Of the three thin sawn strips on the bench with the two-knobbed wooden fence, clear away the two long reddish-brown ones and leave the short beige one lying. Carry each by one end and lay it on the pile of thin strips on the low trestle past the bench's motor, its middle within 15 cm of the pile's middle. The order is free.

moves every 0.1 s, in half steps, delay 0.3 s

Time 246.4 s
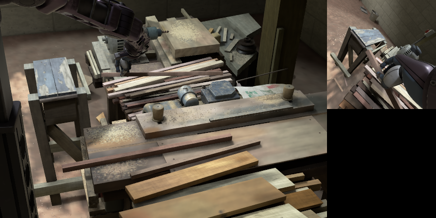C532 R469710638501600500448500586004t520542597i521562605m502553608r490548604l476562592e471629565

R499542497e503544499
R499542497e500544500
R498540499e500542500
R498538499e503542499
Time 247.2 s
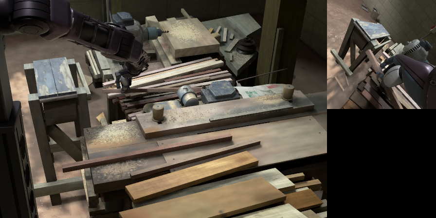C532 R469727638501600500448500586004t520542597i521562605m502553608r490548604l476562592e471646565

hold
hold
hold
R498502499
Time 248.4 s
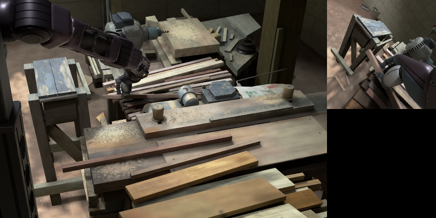C532 R469733638501600500448500586004t520542597i521562605m502553608r490548604l476562592e470651565

hold
hold
Rt500523481i498482495m501491497r501491496
R498500499t498510494i500493499m500497499r500496499
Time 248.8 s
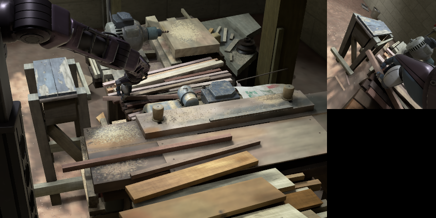C532 R469734638501600501448500586004t520542597i521562605m502553608r490548604l476562592e468652566

Rt500499500i500501500m500501500r500501500l500501500
Rt499497500i500503500m500503500r500504500l500503500
Rt499495501i501505500m500506500r500504500l500506500
R498500499t496483505i499508500m500513499r500515499l500506500
Rt493479506i498506500m501512498r500512499l500502500
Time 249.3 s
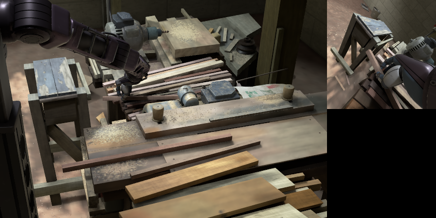C532 R469734638501600501448500586005t521541598i521563606m502553608r490548604l476562592e467653567

Rt494484505i497499500m501507498r500508499l500497500
Ri498494500m501499499l500496500
Rt497494502i499491500m500496500l501496500
R498500499t497494501
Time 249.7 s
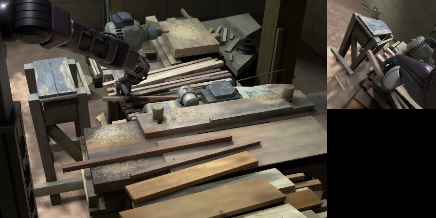C532 R469734638501600500448500586029t517526602i520570606m503564606r490560603l476568592e467653567

Rt497494501
R497502501t497495500
R497502501
R497500501t497496500
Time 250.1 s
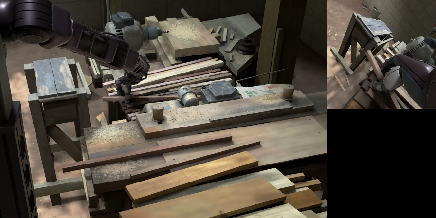C532 R469734638501600500448500586031t514519605i518562606m503562605r490562603l477564592e467652567

R500494500
R500486500
R498474499t500501500
R496466499t501503500
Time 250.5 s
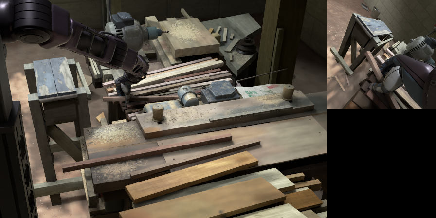C532 R468734639501600500448501586034t513516604i518561606m503562605r490562603l477563592e466653568

R499462497t502503500
R499464497
R499476497
hold
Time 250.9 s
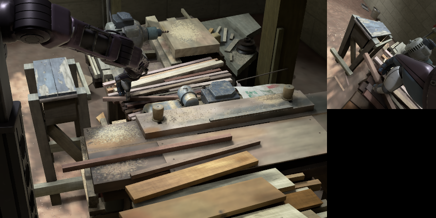C532 R468730639502600500448501586034t511515605i518561606m503562605r490562603l477563592e472650565

hold
hold
R496496499
R498488499e501488503
